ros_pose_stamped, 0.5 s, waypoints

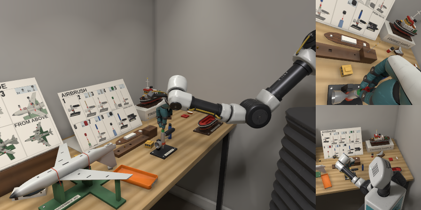R 571 -311 140, -1 1 -100, 33 -94 -1, 2, tips 17 37 124, 23 54 125, 6 55 125, -10 40 59, -21 40 53. Base. Camera 641 625 538, -5 -95 -31, -100 5 0
pose: {position: {x: 0.5712, y: -0.3113, z: 0.1400}, orientation: {x: -0.986, y: -0.169, z: 0.002, w: 0.004}}
gripper: {position: 0.0023}
thumb: {thumb_x: 0.0167, thumb_y: 0.0370, thumb_z: 0.1243}
index: {index_x: 0.0231, index_y: 0.0536, index_z: 0.1250}
middle: {middle_x: 0.0058, middle_y: 0.0550, middle_z: 0.1254}
ring: {ring_x: -0.0095, ring_y: 0.0399, ring_z: 0.0588}
little: {little_x: -0.0210, little_y: 0.0399, little_z: 0.0528}
base: {forward: 0.0000, left: 0.0000, turn_left: 0.000}

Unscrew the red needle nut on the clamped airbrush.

pose: {position: {x: 0.5700, y: -0.3134, z: 0.1403}, orientation: {x: -0.740, y: -0.673, z: 0.001, w: 0.002}}
gripper: {position: 0.0000}
thumb: {thumb_x: 0.0136, thumb_y: 0.0489, thumb_z: 0.1204}
index: {index_x: 0.0220, index_y: 0.0485, index_z: 0.1227}
middle: {middle_x: 0.0057, middle_y: 0.0497, middle_z: 0.1228}
ring: {ring_x: -0.0100, ring_y: 0.0414, ring_z: 0.0566}
little: {little_x: -0.0213, little_y: 0.0417, little_z: 0.0504}
